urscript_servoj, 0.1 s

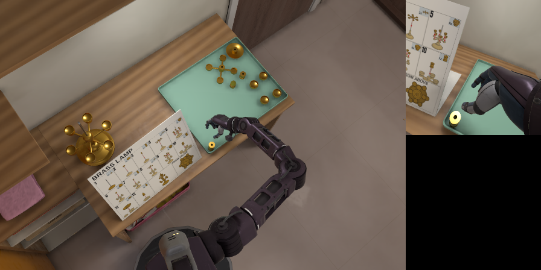R joints 51 79 -77 86 126 -32 -22, 459 -361 130, -6 42 -91, 99 14 0, 24, tips 13 14 104, 13 64 105, 5 37 62, -8 34 56, -18 33 50. Torso joints 680. Base. Camera 62 9 1688, 24 -20 -95, -48 -87 6
servoj([0.8862, 1.3797, -1.3398, 1.4979, 2.1991, -0.5505, -0.3874])
rq_move(180)
set_thumb([0.013, 0.014, 0.104])
set_index([0.013, 0.064, 0.105])
set_middle([0.005, 0.037, 0.062])
set_ring([-0.008, 0.034, 0.056])
set_little([-0.018, 0.033, 0.050])
set_torso([0.680])
set_base([0.000, 0.000, 0.0000])

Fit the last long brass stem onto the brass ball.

servoj([0.8809, 1.3728, -1.3353, 1.4801, 2.2147, -0.5581, -0.4050])
rq_move(179)
set_middle([0.005, 0.037, 0.063])
set_ring([-0.008, 0.033, 0.056])
set_little([-0.018, 0.033, 0.051])
set_base([-0.021, 0.020, -0.0195])
